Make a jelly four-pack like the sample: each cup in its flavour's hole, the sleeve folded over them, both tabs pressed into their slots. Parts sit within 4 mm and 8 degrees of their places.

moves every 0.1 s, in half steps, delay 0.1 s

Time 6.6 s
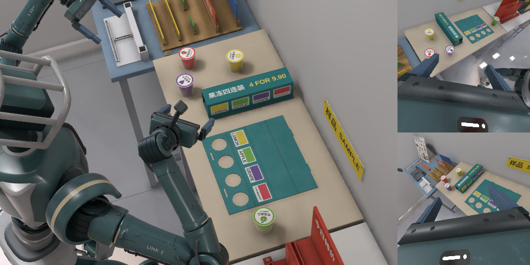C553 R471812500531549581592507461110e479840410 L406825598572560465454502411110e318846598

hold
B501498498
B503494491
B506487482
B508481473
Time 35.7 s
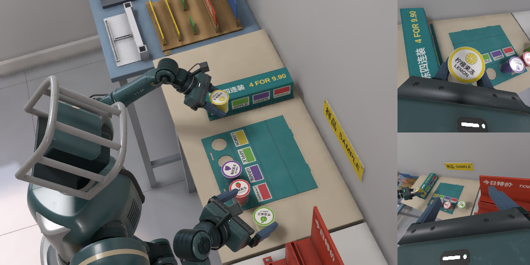C553 R509812429560549563569507428110e481840343 L489878546574564481475500403051e384881558

L485580428497514501500
L489568447500510500500
L492548464500508500500
L495524482
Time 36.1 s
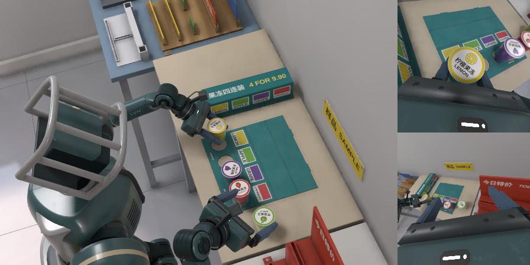C553 R509812429560549563569507428110e482840343 L487891536573564475468500405051e378886550

L498508496
L500500500
hold
L500500500
L503506502
L505514503
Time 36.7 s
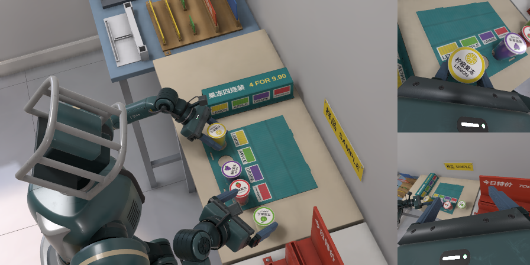C553 R509812429560549563569507428110e482840343 L487892536572564475468500405051e378887550

L503518502
L501516503500500500525
L499510502
L500506500
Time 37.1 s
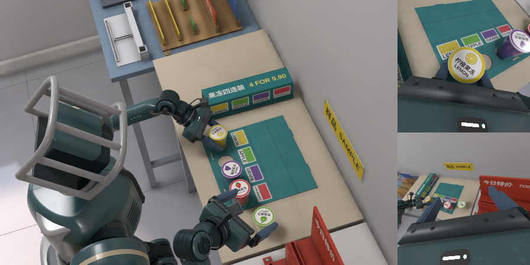C553 R509812429560549563569507428110e482840343 L487895537572564475468500405059e377887549

hold
hold
hold
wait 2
R501514510496498502466 L492484502
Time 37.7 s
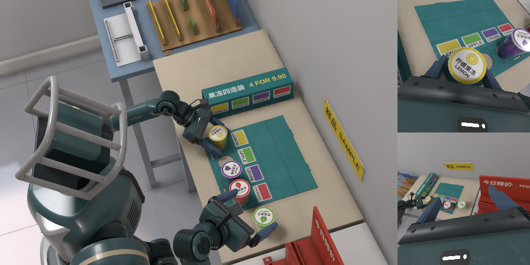C553 R509812429560549563569507428110e482840343 L487896537572564475468500405076e377887549

R503532521491496506500 L482468505
R505554537485496512500 L472450510
R506572549480494513500 L468438513
R506582557477492516500 L477428516502506501500e505474532
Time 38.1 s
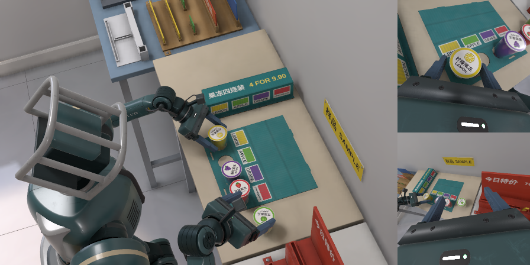C553 R510821435555558560571506430082e486842349 L483888538573564475468500405076e374884553

R506586557476492518500 L492426519502514501500
R506586557475492517500 L523438520502524501500
R506584557476492515500 L546456520501532503500
R506584557477492516500 L560466522502536504500
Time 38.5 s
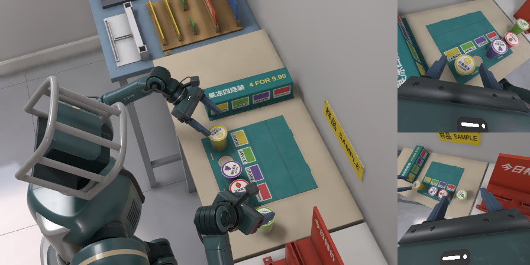C553 R512841449542576550575502434076e493846362 L485873542567566465453500412076e384876563

R506586554477492516500 L562470521503536502500
R505588548477492516500 L561470520503534502500
R505590544480492513500 L561468520502534501500
R505594532483494511500 L561468520502534501500
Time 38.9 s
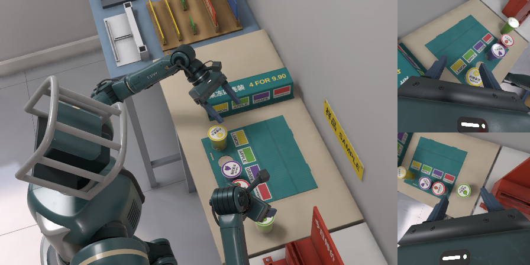C553 R513858459531586540578501438076e496851374 L497867546555568452434501425076e405868568

R504592519487496508500 L561468520503534502500
R503574509491498506500 L560468522503534502500
R502548504495498504500 L556470520503532502500
R502522501 L544478517502526501500
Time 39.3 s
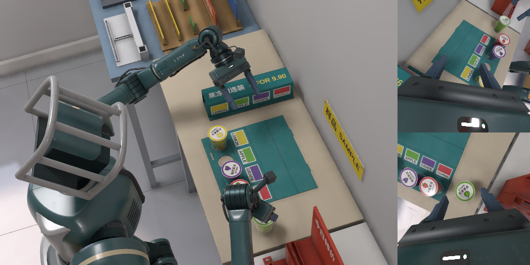C553 R514875463525591533580500440076e495856376 L509861551540570440417500445076e426858567

L528484511502516501500
L515492507502508501500
R500500500
R500500500
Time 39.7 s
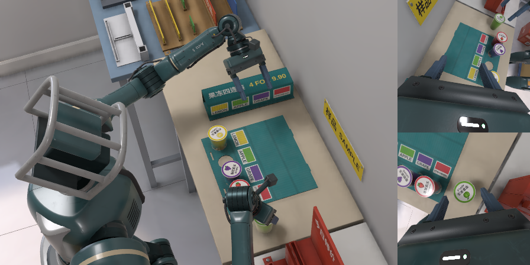C553 R514877463525591533580500440076e494857376 L515858553532571437411499455076e433852565

hold
R500502500
R502514501
R502532504
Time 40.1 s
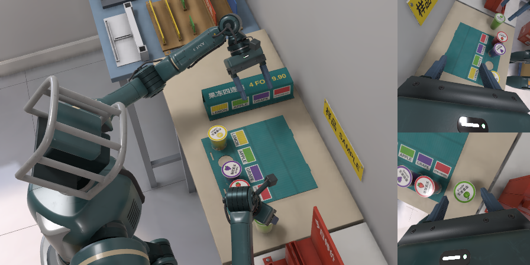C553 R514878463525591533580500440076e494857375 L515858553532571437411500454076e433852565

R506552506
R507566507499500502497
R506564509500500500496
R506552509500500500497
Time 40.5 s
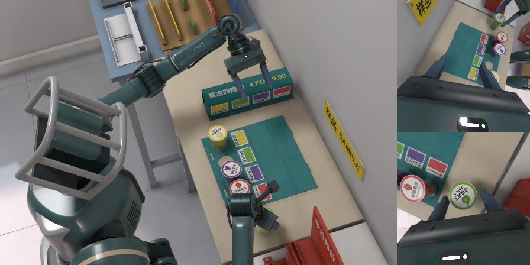C553 R516892465524591532580500440070e491862375 L515858553532571437411500454076e433852565

R505540508
R505530508502500501497
R502516504
R502504501500500500497
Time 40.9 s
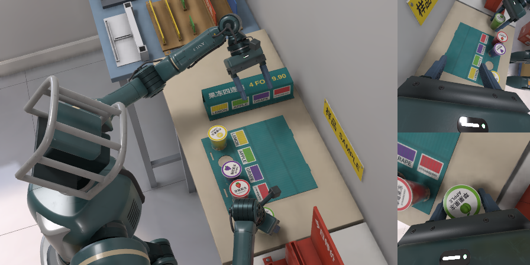C553 R516897466524591533580501440067e490865375 L515858553532571437411500454076e433852565

R500500500
R500500500500500500497
hold
R500500500500500500497
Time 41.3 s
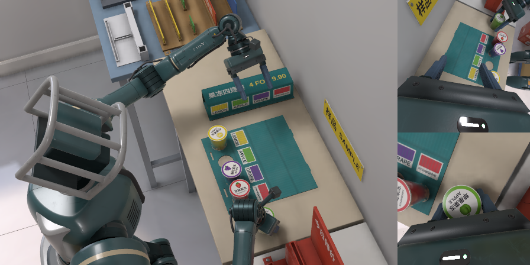C553 R516897466524591533580500440059e490865375 L515858553532571437411500454076e433852565

hold
R500500500500500500497
hold
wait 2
R499482502
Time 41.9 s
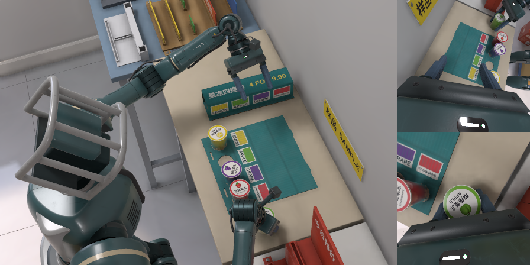C553 R516897466524592532580500440057e490865375 L515858553532571437411500454076e433852565

R497460505500498500500
R494430517501492498500
R487414532500488500500
R474422555500482500500
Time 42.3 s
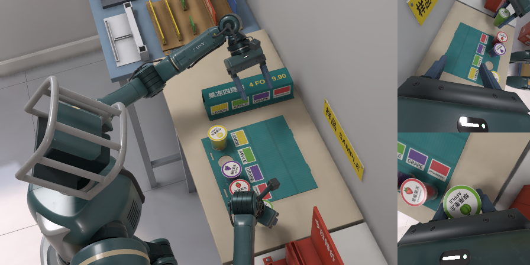C553 R515885469523591534583500444057e494860380 L515858553532571437411500454076e433852565

R463444576500478500500
R456468590500476500500
R454486597500474500500
R453496598500474500500
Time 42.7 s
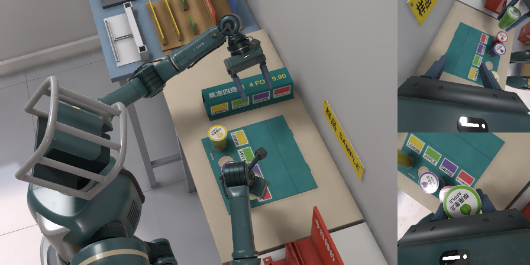C553 R506877487516592537591500459057e498856397 L515858553532571437411500454076e433852565

R451498597500476500500e492496590
R451498597503476499500
R451500597503476499500
R454504597501476498500
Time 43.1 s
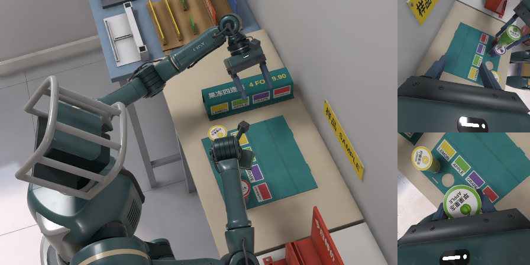C553 R496877508509591539597500477057e495854416 L515858553532571437411500454076e433852565

R456516590500476500500
R466546566502482501500
R481574537502488501500
R493574515
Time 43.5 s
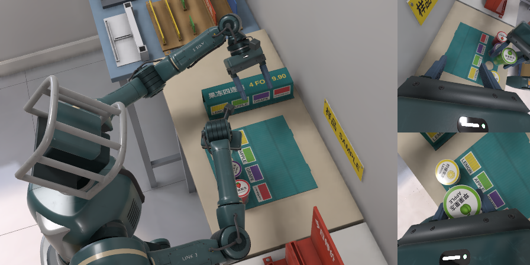C553 R489886523504592540600500490057e490855428 L515858553532571437411500454076e433852565

R498554503503496499500
R501528498
R501510498500500500500
hold
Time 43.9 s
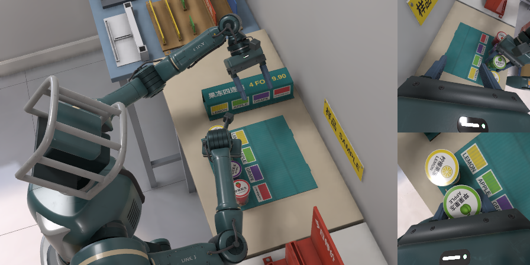C553 R489893523503591541600500492057e489858427 L515858553532571437411500454076e433852565

hold
R504506498
R504514498
R504520498
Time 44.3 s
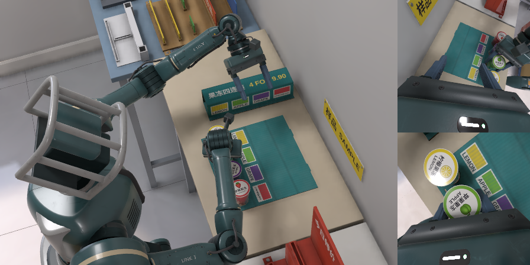C553 R489895523503591540600500492057e489859427 L515858553532571437411500454076e433852565

R501518498500500500519
R501510498
R500504500
hold
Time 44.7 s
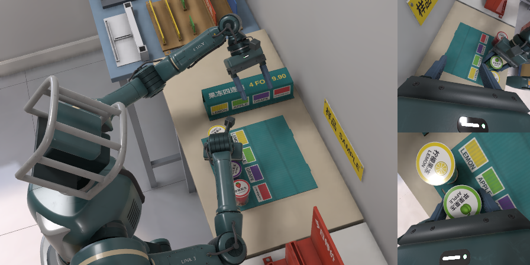C553 R489897523503591540600500492076e488860426 L515858553532571437411500454076e433852565

R500502500
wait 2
R500482496 L507506490506502502534
R499462490e508492495 L514512475514506504500
R500440481e513486492 L523520458523512508500
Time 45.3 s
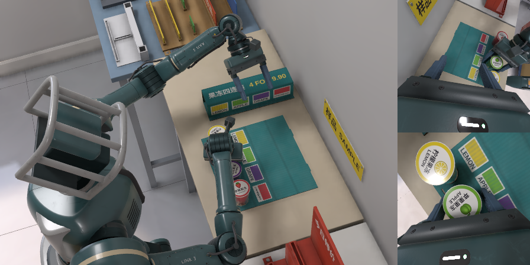C553 R489894522503591541600500492076e489859426 L516859550530574440410500456090e435852564

R501430472503500499500 L529526447530514510500e539478480
R507428452508498498500 L534530444534516510500e545474474
R511440431513496499500 L533530445534516510500
R514458412520494499500 L533530442533516512500
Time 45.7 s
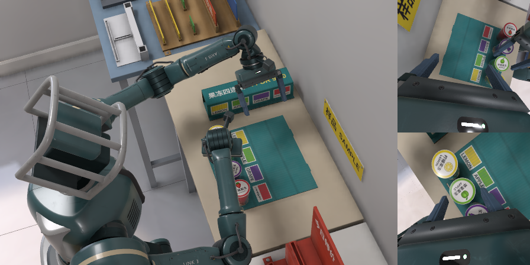C553 R490881514504590544600500493076e494857417 L522865540519586454406502465110e444847559

R515474403527494499500 L533528442535516513500
R516486398530492498500 L534530444535516513500
R516494401532492499500 L533532445534516510500
R515502403532492499500 L531538449534518510500
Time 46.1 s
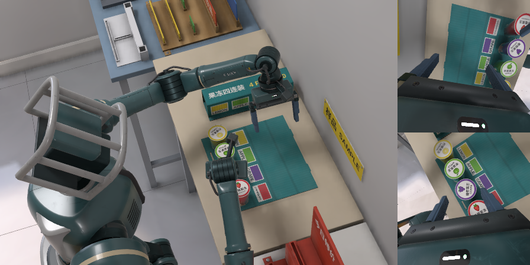C553 R494875491502577564600499498076e493864387 L530872527505597478402501478110e456842547

R514514409532492499497 L529546455533518512500
R509546434524494499500 L522566466531514511500
R505578470516496498500 L513582480528512509500
R501582506 L506578494520510506500
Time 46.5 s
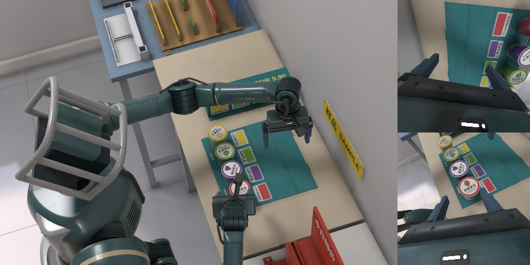C553 R496882477500565576600498502073e482870364 L534883519497600499401497488110e464841533

R500570522502500501500 L502556501512508503500
R500550526 L498530503506504502500
R500538519
R500528512
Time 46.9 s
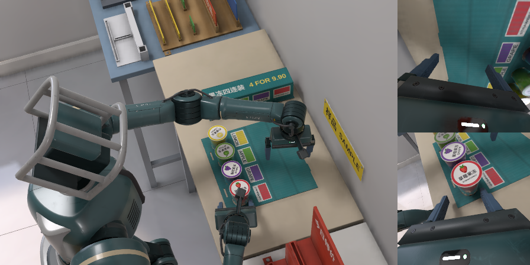C553 R496896481499564577600498503073e479875367 L535893519494600507400495493110e464843530

R498524506
R499518502
hold
hold
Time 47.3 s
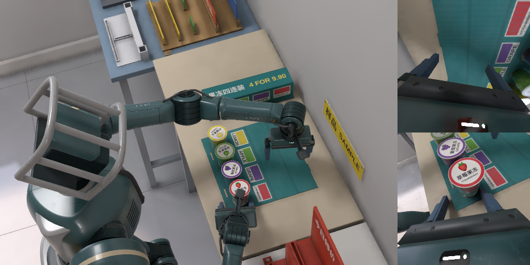C553 R496898482500563578600496503073e478876367 L534893519495600507400495493110e464843530

hold
hold
L503502499
hold
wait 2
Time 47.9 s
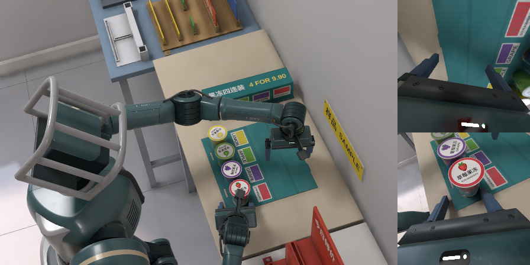C553 R496898482500562578600496503073e478876367 L535893519495600507400495493110e464843530

R502516501496500502493 L502514504500498500500
R506516502 L503528507
L501536506500498500500
L501532506500498500500
L502520504
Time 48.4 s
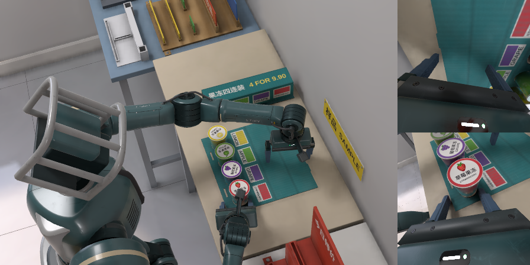C553 R496898483500562578600496503067e478876367 L535898520495600507400495491110e464845529

hold
hold
L498508503
L493502503
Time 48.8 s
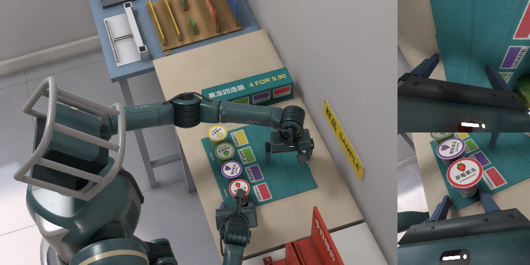C553 R496898483501562578600496503067e478876367 L535898520496600507400497491110e463845530

L490502501
R503516499 L488502500
L489502498
L491500496498500503500
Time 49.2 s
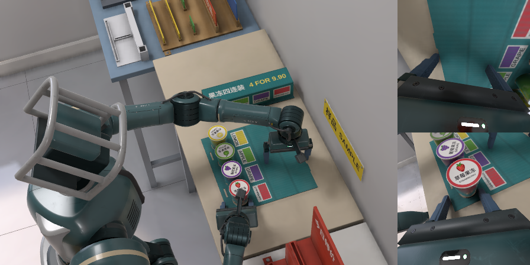C553 R497898483500562578600496503067e478876367 L533898520496600507401496491110e462846532

L493500493484500502500
L495498492469500499500
L494496494461500498500
L494492494458500499500
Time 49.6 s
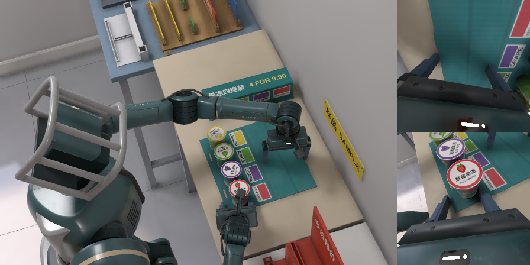C553 R496898483500562578600496503067e478876367 L533898520497600494401496489110e460848536

L495492492460500500500
L497494491460498500500
L495494490462496499500
L495492490465494499500
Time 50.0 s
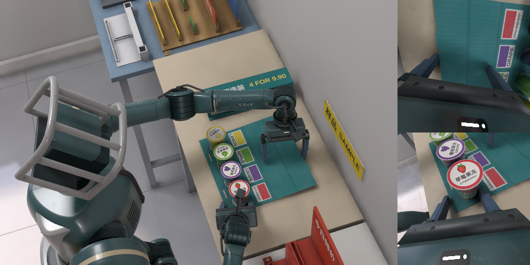C553 R496898483500562578600496503067e478876367 L532896520499594466401495488110e458850540

L494490487470488502500e488520507
L494488484478482505500
L495486482484480506500
L495486482487480506500
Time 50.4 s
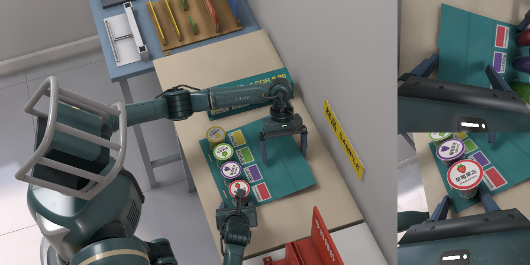C553 R496898483500562578600496504067e478876367 L532894518504586450403492477110e455853542

L493478486
L488468490497498505500
L483458489
L480454487
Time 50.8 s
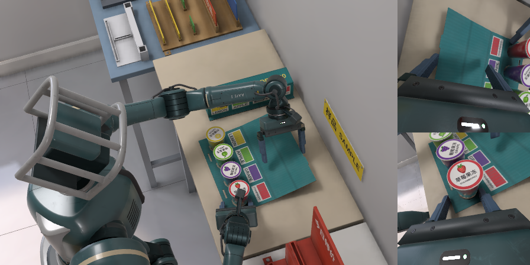C553 R496898483500562578600496504067e478876367 L531887517508585447406489469110e453854545

L475450486
L472446484
L475448486
L480454487
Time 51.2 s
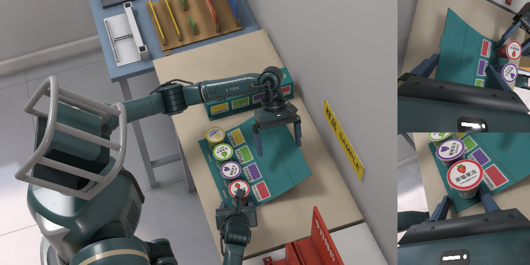C553 R496898483500562578600496504067e478876367 L526876515508585447406489469110e451852548

L469448485
L454438482e480488530
L438438479e471478545
L427446477501504503500e465472551
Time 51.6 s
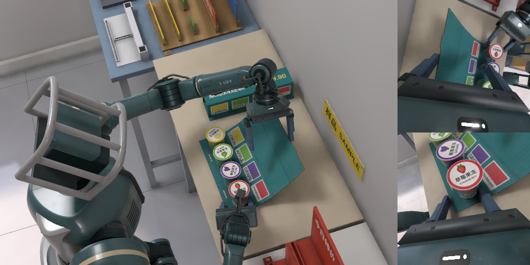C553 R496898483500562578600496503067e478875367 L519865512507585447406489469110e447849555

L418456473503504507500e463476545
L416464472502502511500e472476536
L426470467501502520500e485472523
L440476456499502523500e501468510
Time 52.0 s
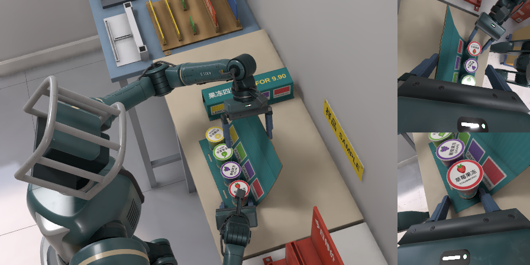C553 R496898483500562578600496503067e478876367 L502856507503586449406485470110e441844563

L457484434500502514500e510472499
L467494414e518488488
L473502406501502498500
L472508410500502496500
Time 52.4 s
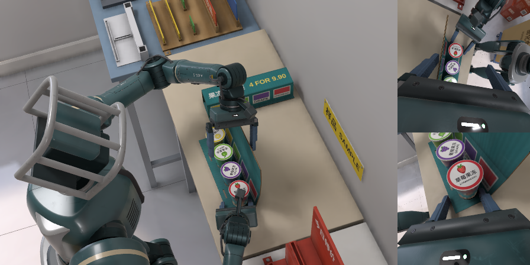C553 R496898483500562578600496503067e478875367 L493853492496586450407478470110e444840561

L454512442
R504516498495502504500 L435520475499502497500
L435528494499500497500
L445536500500500496500
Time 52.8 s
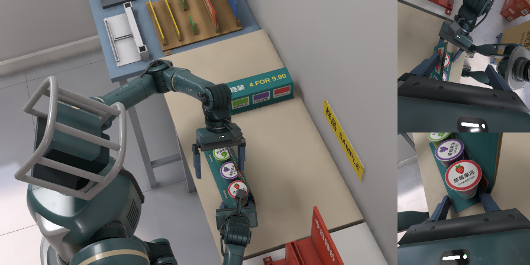C553 R496898483500562578600496503067e478875367 L481857481499587450406482471110e442843562

L457548508500500496500
L466558516502500497500
L472558536502500497500
L475554557502500497500
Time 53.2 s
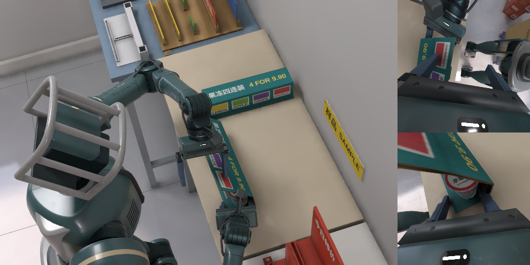C553 R496898483500562578600496503067e478875367 L473867484503587451405487471110e432848568

L478548564502498497500
L481540559
L489526538
hold
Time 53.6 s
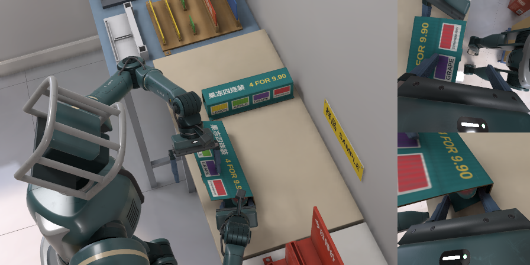C553 R496898483500562578600496503067e478875367 L468874494506587452405490471110e418849574

hold
hold
L504516505503498499500
L504528505
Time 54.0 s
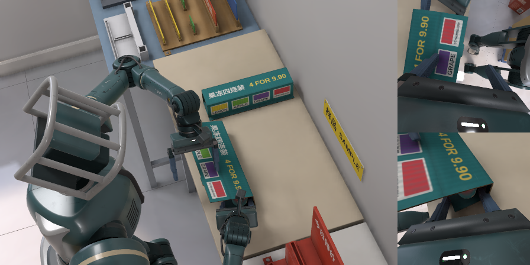C553 R496898483500562578600496503067e478875367 L468874494506587452405490471110e417849574

L506530506503498499500
R503514499495502504505 L508524505
R503502495 L508522505
R500484488 L506520506
